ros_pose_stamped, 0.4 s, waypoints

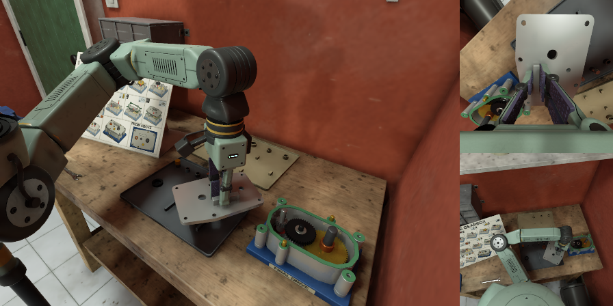R 571 -52 102, -1 0 -100, 11 99 0, 12. Base. Camera 410 -372 432, 40 74 -54, 89 -46 4
pose: {position: {x: 0.5710, y: -0.0521, z: 0.1015}, orientation: {x: -0.053, y: -0.999, z: 0.000, w: 0.004}}
gripper: {position: 0.0117}
base: {forward: 0.0000, left: 0.0000, turn_left: 0.000}

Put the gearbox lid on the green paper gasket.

pose: {position: {x: 0.6061, y: -0.0793, z: 0.1183}, orientation: {x: 0.194, y: -0.981, z: 0.001, w: 0.001}}
gripper: {position: 0.0000}
base: {forward: -0.0001, left: 0.0000, turn_left: 0.000}
